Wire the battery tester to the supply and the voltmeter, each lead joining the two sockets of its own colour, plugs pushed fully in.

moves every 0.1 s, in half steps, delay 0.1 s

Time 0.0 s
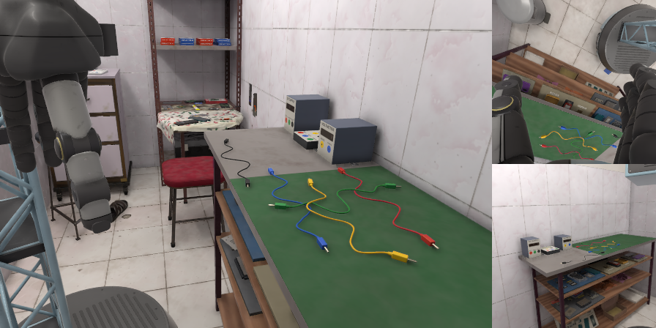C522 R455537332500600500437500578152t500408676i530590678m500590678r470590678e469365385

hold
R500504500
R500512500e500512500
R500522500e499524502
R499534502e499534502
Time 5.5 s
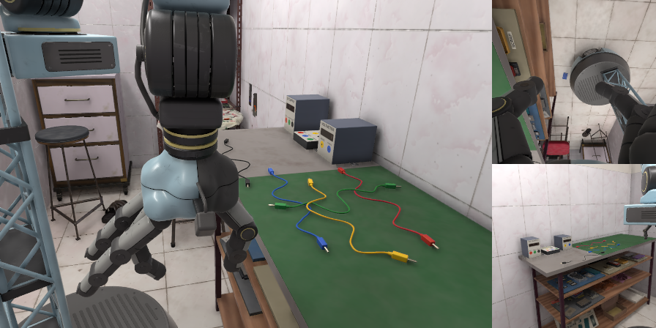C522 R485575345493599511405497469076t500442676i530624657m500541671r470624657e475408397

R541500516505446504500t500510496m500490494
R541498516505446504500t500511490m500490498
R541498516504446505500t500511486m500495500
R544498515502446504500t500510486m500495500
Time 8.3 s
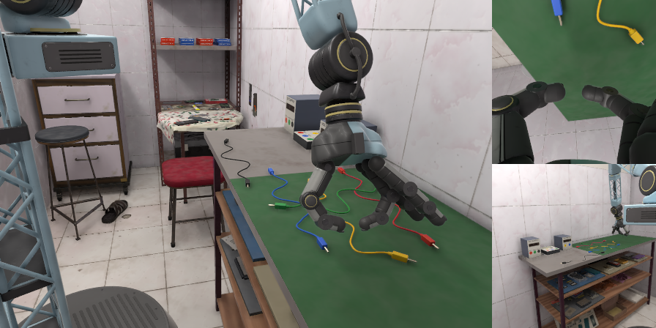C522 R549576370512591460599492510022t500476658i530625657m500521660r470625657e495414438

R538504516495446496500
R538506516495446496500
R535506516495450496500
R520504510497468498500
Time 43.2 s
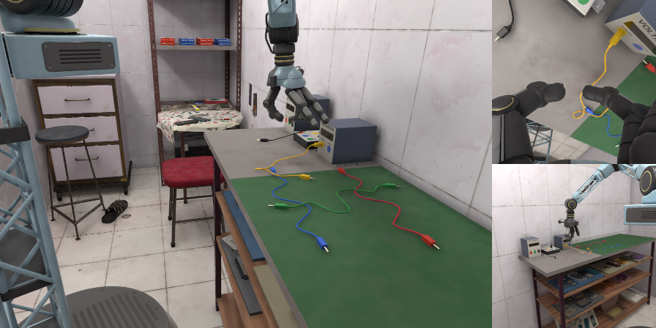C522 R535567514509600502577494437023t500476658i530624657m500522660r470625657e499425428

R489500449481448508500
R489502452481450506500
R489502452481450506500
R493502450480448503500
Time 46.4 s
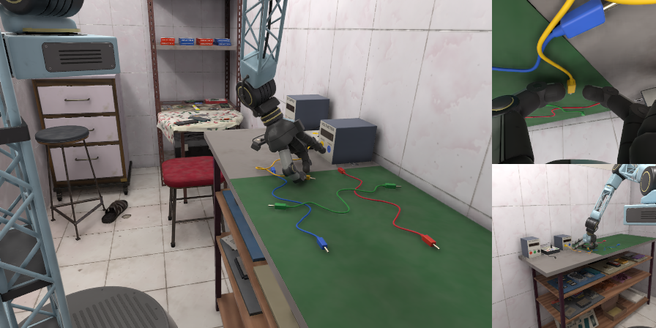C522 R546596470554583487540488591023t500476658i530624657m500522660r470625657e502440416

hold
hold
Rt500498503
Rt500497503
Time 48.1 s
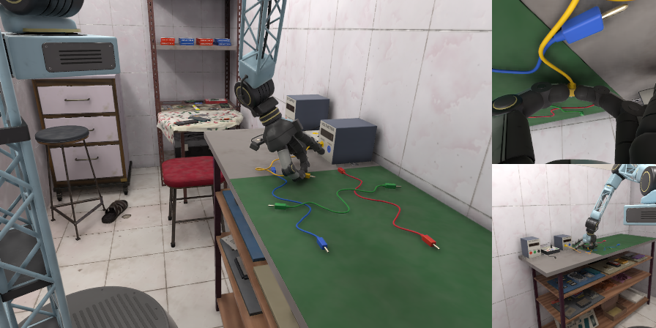C522 R545594471554583488539488591005t500482657i530619662m500510659r470619662e502439417

R500466500t500506497i500492506m500490495r500492506e487466498
R500468500i500492505r500492505e487468500
R500472500i500492505r500492505e489474502
R500482500t500507497i500493504r500492505e493484502
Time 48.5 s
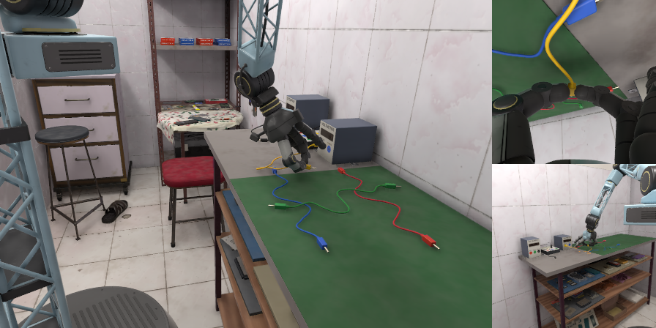C522 R545587471554583488539488591005t500482657i530609669m500511660r470610669e499432417

Ri500493504r500492505e497492500
Ri500494503r500492504
hold
Rr500504498
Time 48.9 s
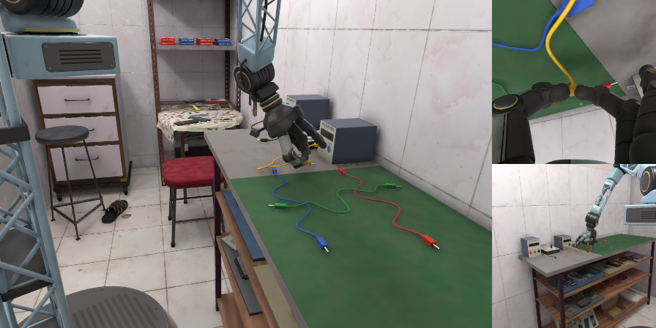C522 R545585471554583488539488591005t500482658i530601674m500511660r470600674e498430417

Ri500492503r500513493
Rr500513493
Ri500493503r500509494
Rr500505496
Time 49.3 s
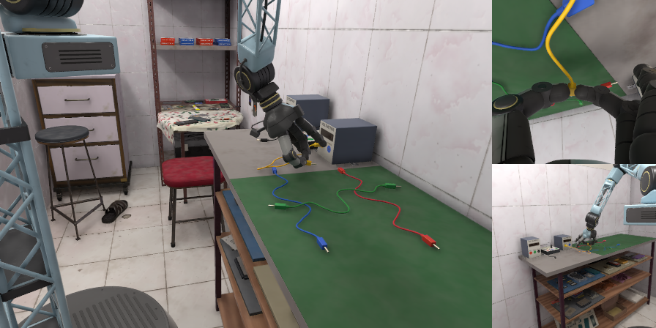C522 R545585471554583488539488591005t500482658i530594677m500511660r470608670e498430417

hold
hold
hold
hold
hold
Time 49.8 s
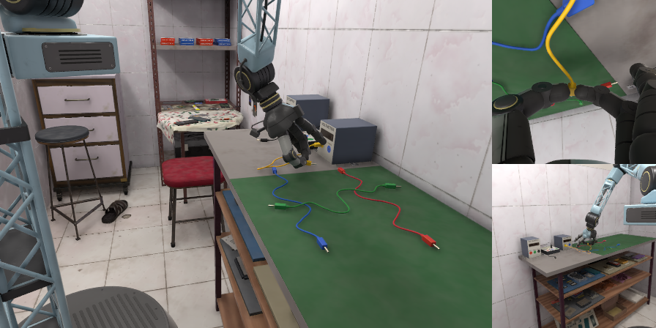C522 R545585471554583488539488591005t500482658i530590678m500511660r470613666e498430417

R496490499
R492478501500504503500
R484458511503516510500e484456515
R478446523506526515500e479442524
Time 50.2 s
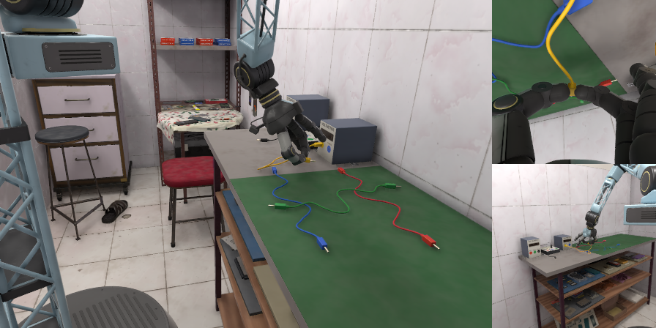C522 R544582471552584487542488590005t500482658i530590678m500511660r470613666e497427418

R479448532511534518500e480450520
R484458538513542522500e488482493
R489466542518546523500e493502482
R491470546520546523500e497502488
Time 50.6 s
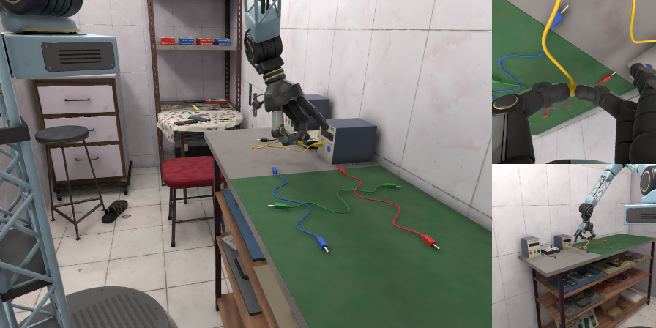C522 R539571478535592482566489574005t500482658i530590678m500511660r470613666e493419420

R492472554523546522500e500506490
R492474557526546519500e500512483
R496478555525546516500e503518480
R497480553528548513500
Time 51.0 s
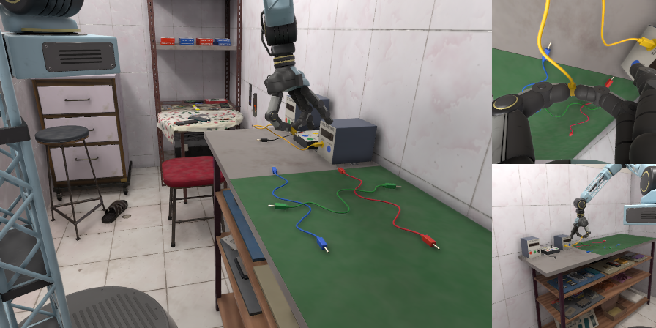C522 R537565489516598489589491545005t500482658i530590678m500511660r470613666e493420417

R499484557530548510500
R499486557531546508500
R502488554531546506500
R503488555530546503500
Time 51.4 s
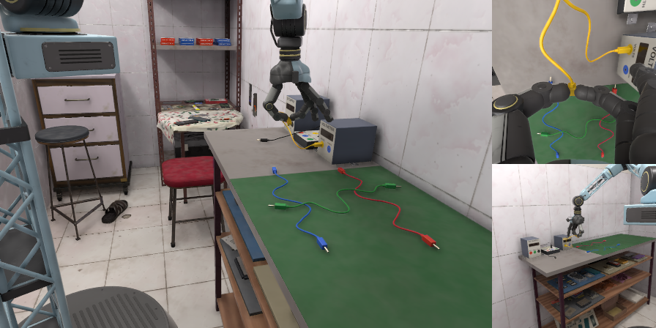C522 R536562501507600507599492510005t500482658i530590678m500511660r470613666e493423413

R504490558530546500500
R505492556531546496500
R505494549528540493500
R504496541523534492500
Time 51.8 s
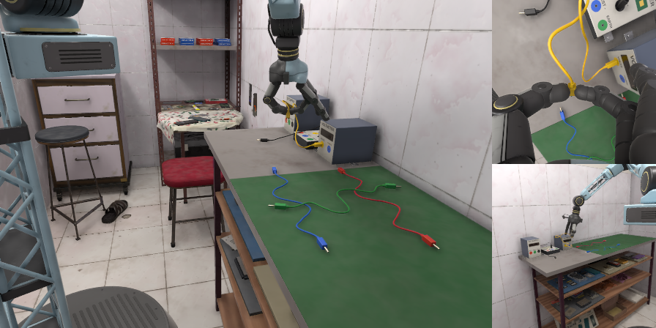C522 R537560514513596525596494474005t500482658i530590678m500511660r470613666e493423411

R504498538520532493500
R505498536518530493500e502492517
R505498534516526492500e509520492
R504500531516524492500e514550471
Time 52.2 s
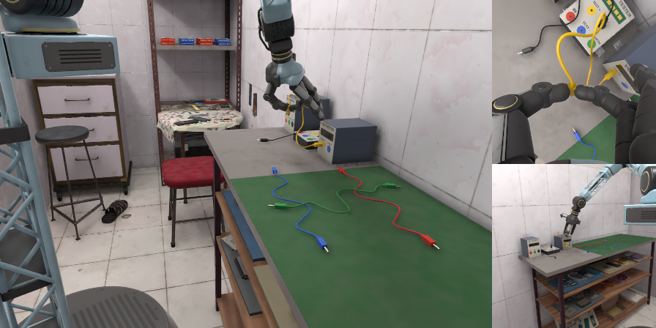C522 R538559523524591534587495451005t500482658i530590678m500511660r470613666e493420416

R506500532516526489500e518572459
R510500537517530488500e524590461
R512500541518534486500e528600469
R512502544518536483500e532612484
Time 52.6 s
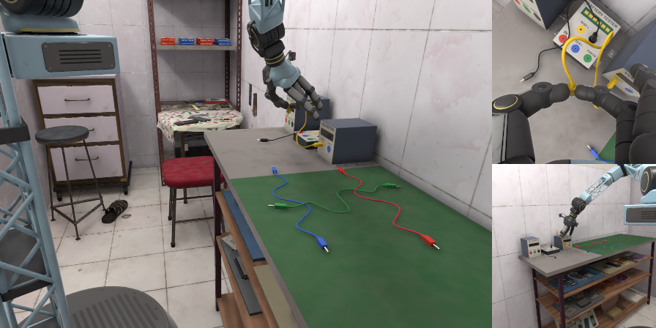C522 R540559530538584538575496434005t500482658i530590678m500511660r470613666e497433410

R515506549518540479500
R519508552518542476500
R523510552518546473500
R529514552514548471500e542616577
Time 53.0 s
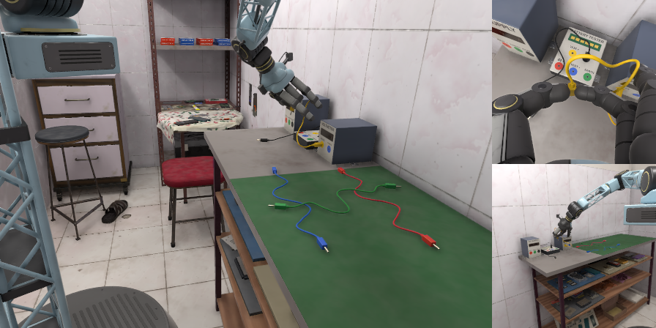C522 R545560540560573534551498414005t500482658i530590678m500511660r470613666e504457411

R535522554513548470500
R545530549509542472500
R562538541504528481500
R570540530501514488500e509546557
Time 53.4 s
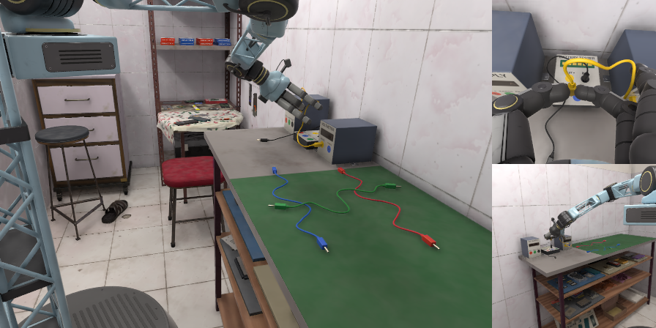C522 R554564551580557517522499402005t500482658i530590678m500511660r470613666e512479430

R566532519499506494500e504536535
R552522511e502518521
R534514508e501506508
R519508504
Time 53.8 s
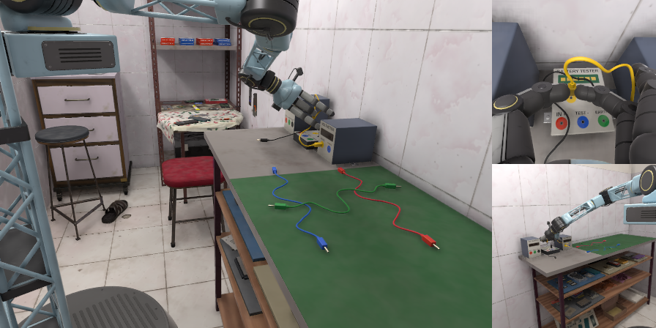C522 R566570555583554514517499401005t500482658i530590678m500511660r470613666e513486439

hold
hold
hold
hold
R500506500
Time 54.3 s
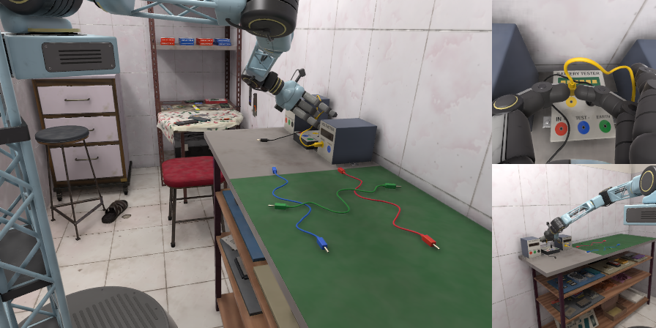C522 R568571555583554514517499402005t500482658i530590678m500511660r470613666e513486440

R501512498
R501522498500500497500
R501532498
R501534498
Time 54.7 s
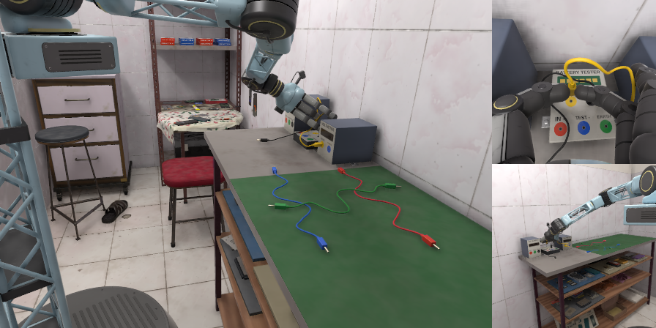C522 R568574555583554514517499402005t500482658i530590678m500511660r470613666e513488440

R501530498
R500524500
R500518500
R500512500
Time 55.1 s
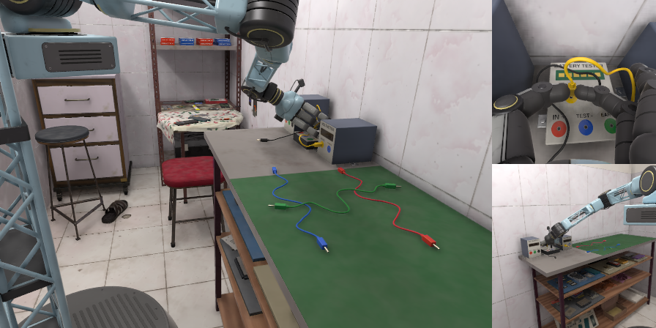C522 R569580555584553514517498402005t500482658i530590678m500511660r470613666e513492442

R498506499
hold
hold
hold
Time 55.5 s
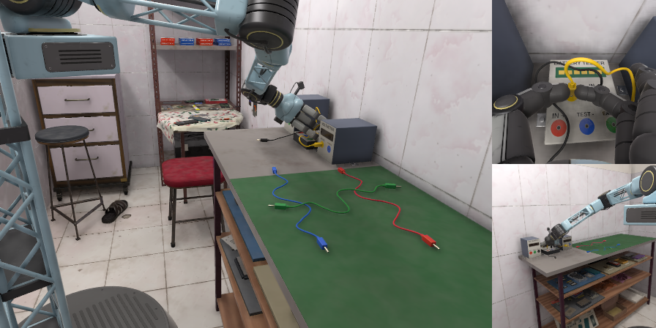C522 R568582555584553514517498402005t500482658i530590678m500511660r470613666e513493442

R501506498
R503512500
R504514501
R506514502
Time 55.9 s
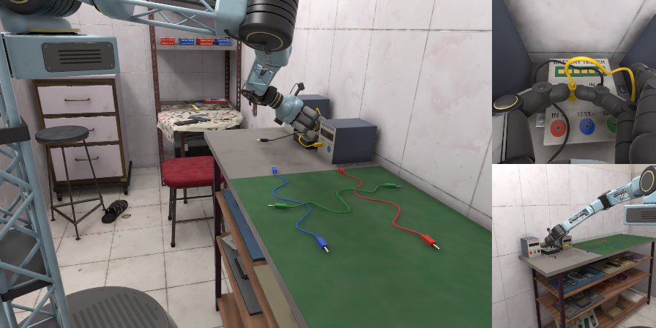C522 R569583555584553514517498402005t500482658i530590678m500511660r470613666e513493442

R503512500e498512496
R501514496
R505514496
R510514500
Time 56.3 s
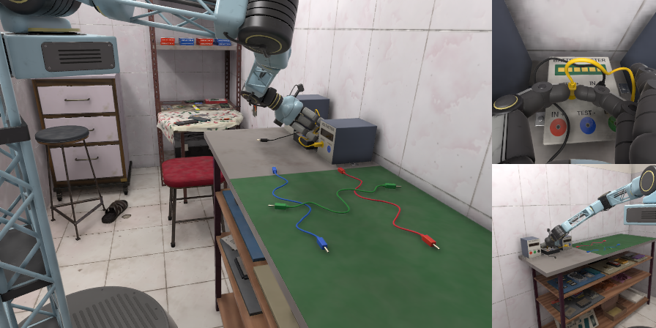C522 R568584555584553513517498401005t500482657i530590678m500510659r470612666e513495442

R507516500m500493497
R503516502
R504514501
R507514500
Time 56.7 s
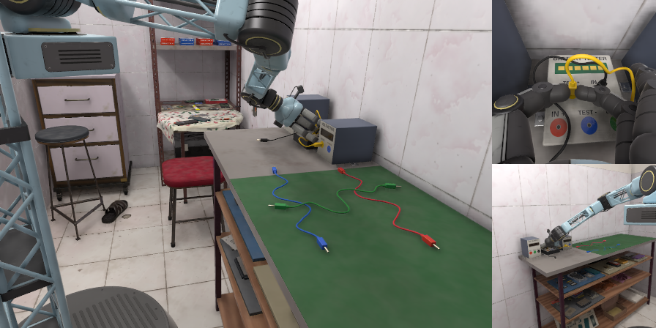C522 R568585555584553513517498401005t500483657i530590678m500511659r470613666e512496443

R508510499
hold
hold
R504506498
R501502498
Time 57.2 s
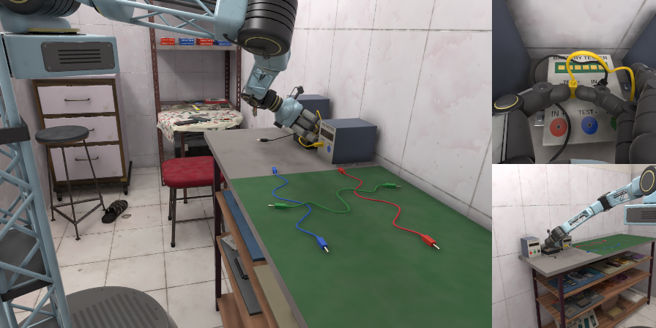C522 R568586555584553513517498401005t500483657i530590678m500511659r470613666e512496443

hold
hold
Rt500490507m500499500
Rt500479510
Rt500479509
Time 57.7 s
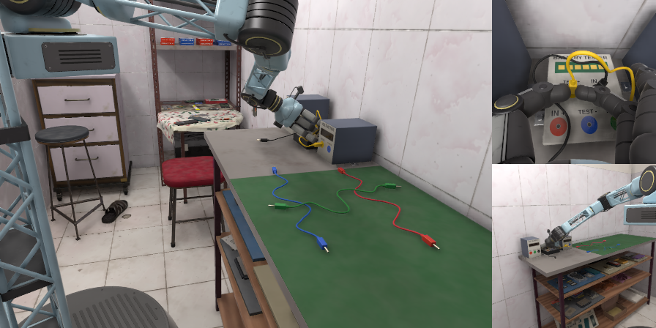C522 R568586555584553514517498401005t500483658i530590678m500511660r470613666e512496443

R502502501t500479507m500500501
Rt500480505m500501501
Rt500481504r500503498
Rt500485502r500504498
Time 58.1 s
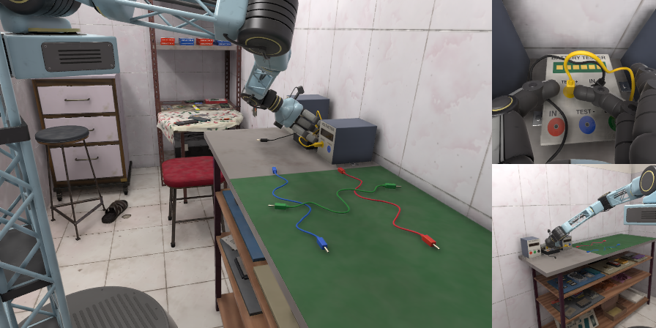C522 R568586554584553513517499401021t500465667i530590678m500510659r470610668e512496442

Rt500489501r500505497
Rt500490501m501503501r500508495
Rm501503502r500509493
Rm501503502r500507495
Rm501502502r500505496
Rt500491501m501502501
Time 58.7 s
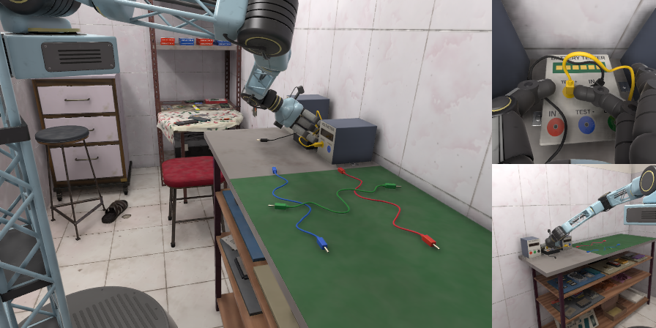C522 R568586554584553514517499401026t500460668i530590678m500509659r470610669e512496442

R500504507m501502501
R494502505m501502501r500506495
R486496502t500492500m501502501r500507494
R473486500498504499500m502502501r500510493
R458474496498514499500t500489501r500509494
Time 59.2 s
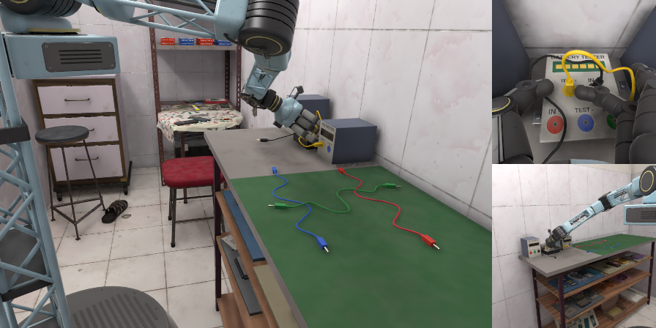C522 R567585554584553514517499401030t500457669i530590678m500511660r470609668e512496441

R445468493497526500500t500488501r500507495e502510531
R439468491497532500500r500509494
R453480492497524500500t500491500m500500499r500503498
R474490495498512499500t500492500r500499501
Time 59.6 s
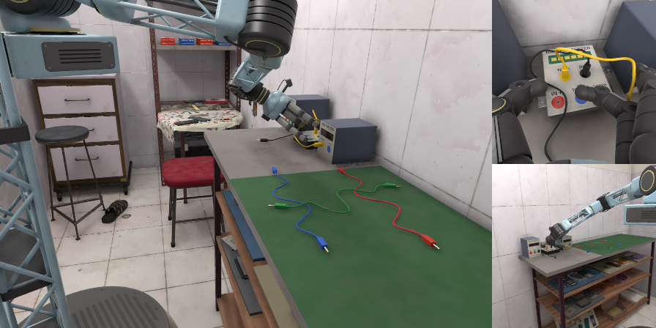C522 R556579551585553499500499400041t500447670i530590678m500511660r470617663e512497445

R487496498t500493500r500496503
R496500499
Rt500494500
Rt500491500r500499501
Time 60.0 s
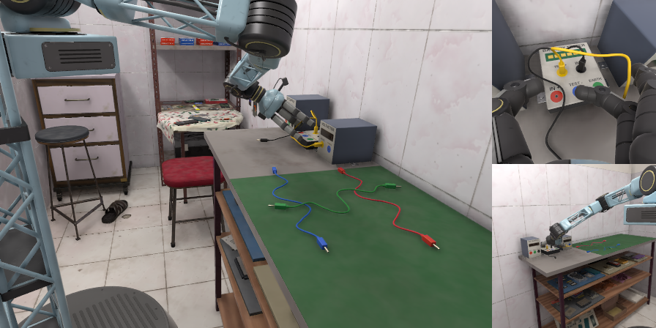C522 R554579550585553496497498400047t500441670i530590678m500511659r470614665e513497447

Rt500489499
Rt500488499e505474514
Rt500487498e508452526
Rt500487498e508444533
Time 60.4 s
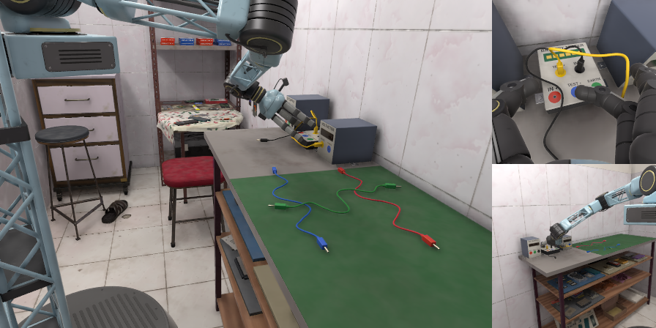C522 R554579550585553496496498400054t500434670i530590678m500511659r470613666e513496448

Rt500487497e506446532
Rt500486497e504446538
Rt500485497e503444540
Rt500485497
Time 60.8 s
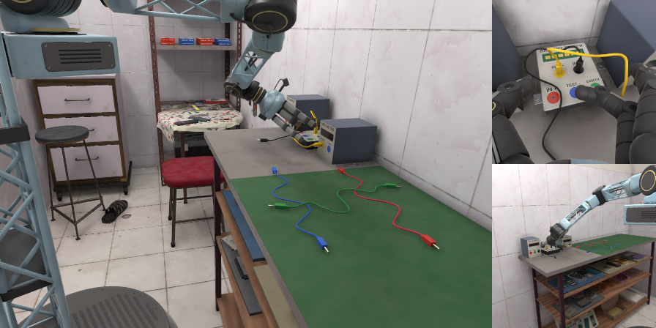C522 R554579549585553496496498400058t500429670i530590678m500511659r470613666e514484454

R496496509t500485497e498446539
Re497436550
Rt500487497e495442546
Re493448545
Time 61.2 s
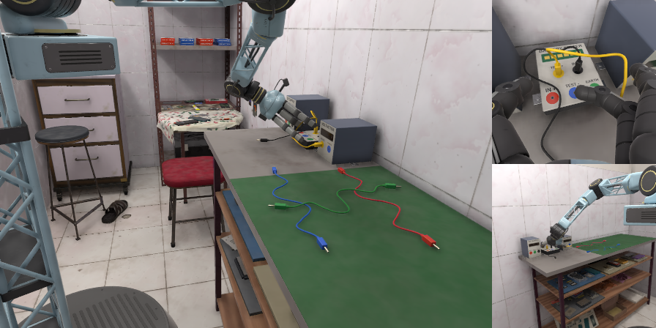C522 R554579549585552496496498400062t500426670i530590678m500511659r470613666e514473461

R497498510e492452544
Rt500488497e489450547
Re488456549
Rt500488497e488460546
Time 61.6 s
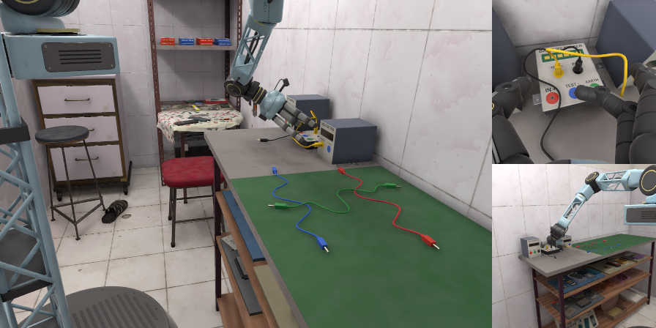C522 R555579549585553496497498400064t500424671i530590678m500511659r470613666e512462470

R496496512e486460545
Re484460548
Rt500488496e481458551
R496496509e479462554
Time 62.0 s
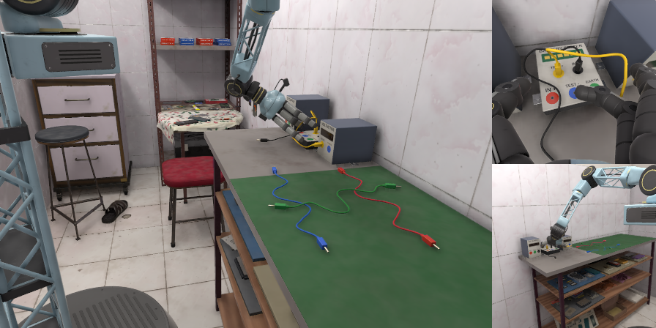C522 R554579549585553496497498400065t500422671i530590678m500511659r470613666e509454478

Re477462553
R494490511t500506506i500534479m500510501r500511491e479464544
R493482512t500510506e482466531
R488466509t500512504e482458517
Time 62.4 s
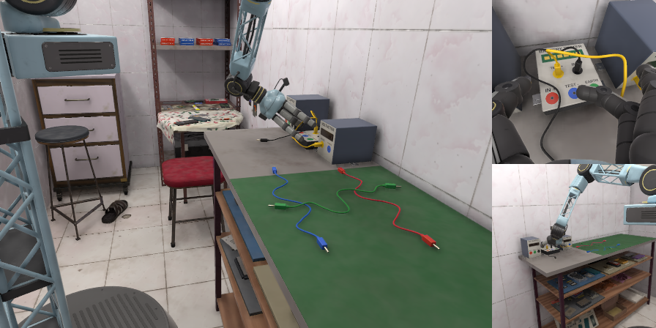C522 R554578550585553497497498400068t500425673i530609669m500516660r470618662e505446488

R484444498500502500500t500509501r500504497e483446500
R471424488499500502500t500507500
R454414478499496504500t500506500m500501500
R449420464500484510500t500508500
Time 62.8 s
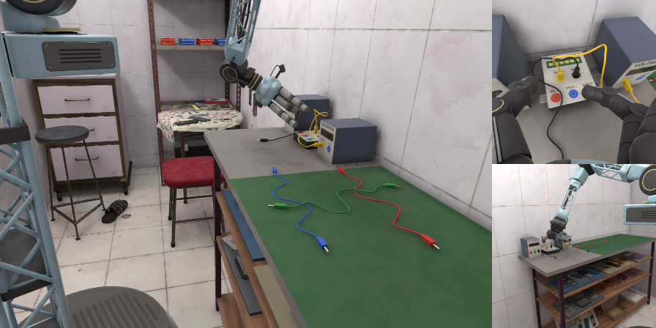C522 R549565549585553497498498400063t500435676i530624658m500521660r470625657e501434488

R458438446498466519500t500507500
R472460434496454525500t500506500
R486476432495452526500
R497486435492450527500
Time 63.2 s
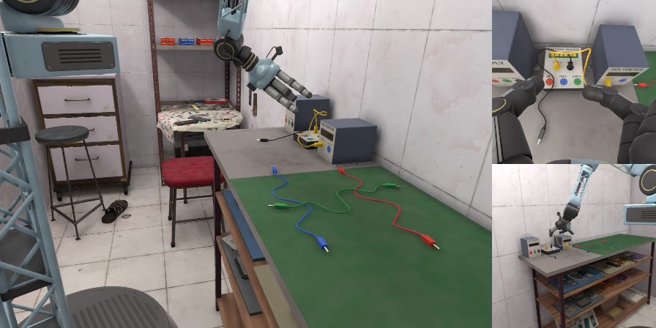C522 R541553537575564516524497403056t500443676i530624657m500522660r470625657e494412470

R507492435489450524500t500500501
R512494431488450523500t500498501
R518498433485448524500t500497500
R519502434483448522500t500489500m500497498
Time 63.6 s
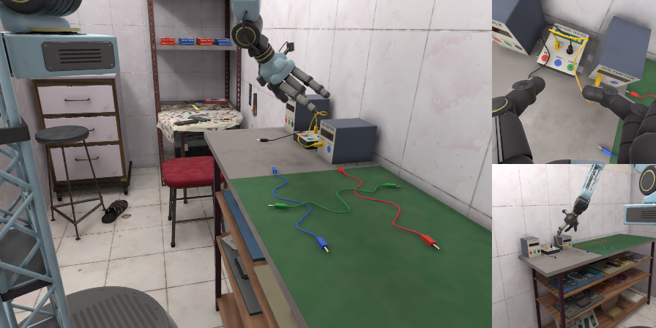C522 R542552524554577534558495418056t500443676i530624657m500522660r470625657e486399448

R523504437483450520500t500497501i500495504m500490495r500497503
R527504438481450518500t500490500i500501499m500501500r500500499
R529506439478450516500t500496500r500501499
R530508440476452512500t500501499r500502498
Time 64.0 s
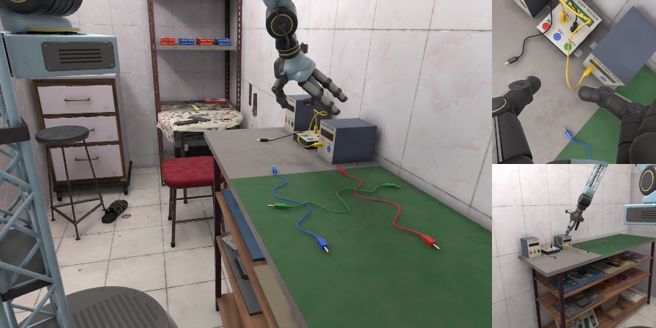C522 R547553511529588538584495447060t500435677i530623658m500518658r470623658e481395441

R530510440476452509500i500501499m500502501
R531512443476452509500
R533512442475452506500
R534512445473452502500t500504500
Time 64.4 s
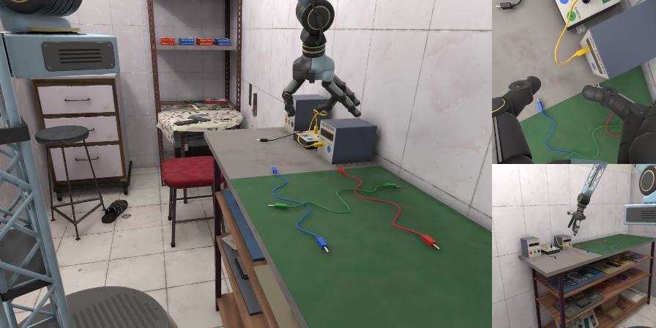C522 R553555498511595529598494482062t500437676i530625657m500522660r470625657e483397443

R534514448473452500500t500505500
R536516449472452497500
R537518450474450495500t500503500
R537518450476452492500
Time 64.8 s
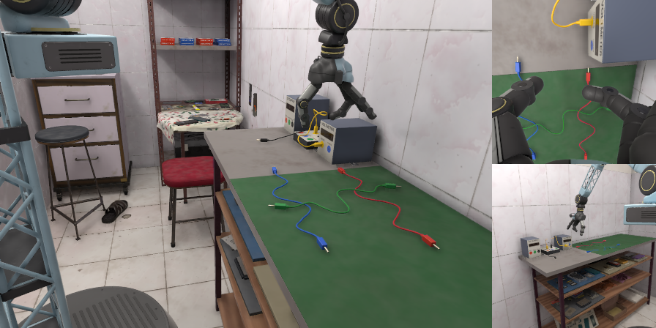C522 R561559486504599512598493520057t500441676i530625657m500522660r470625657e487401448

R538520453476452489500
R539520454475452486500
R538522459479452484500t500494501
R540524457480450483500t500497501i500496503m500491496r500496503
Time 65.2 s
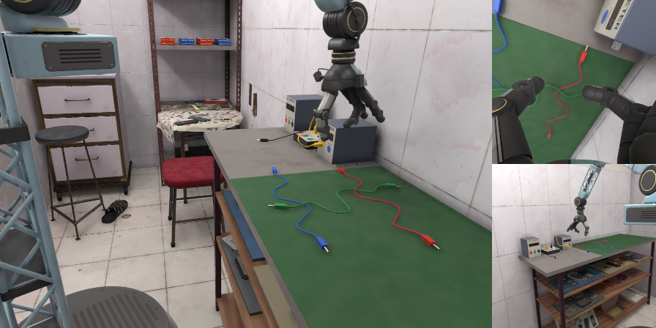C522 R570563475511599498583492556056t500442676i530625657m500522660r470625657e491405452

R541526456482450481500t500507501i500493506m500484492r500493506
R542526461484452478500t500516500i500492506m500480489r500492506
R542528464485452476500t500487499i500503497m500508504r500504497
R544532468488452476500t500486499i500506495r500506495
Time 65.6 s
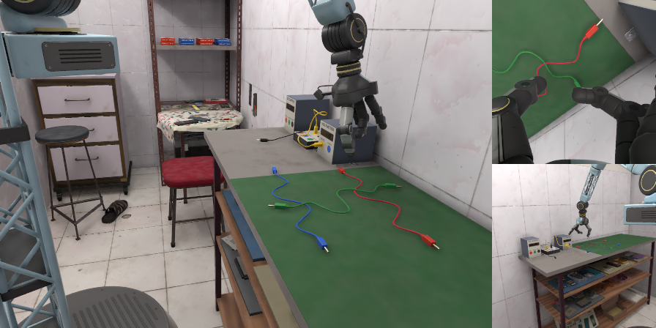C522 R580569466527596492555491583034t500448677i530618662m500505652r470618662e493409455

R546534469491452476500t500489499
R550536473494452475500t500500499
R554544478495456476500t500501500
R555546487499468482500t500499500
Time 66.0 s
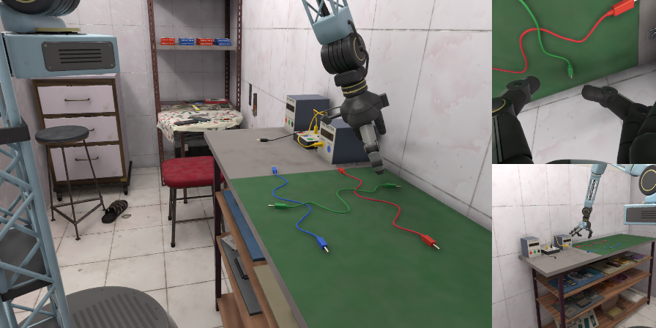C522 R591576460544590499521491597062t500436676i530625657m500521660r470624657e497415457

R547544498501482488500t500501500
R532532501500492493500t500504500
R513522502t500506500
R504512505t500506500
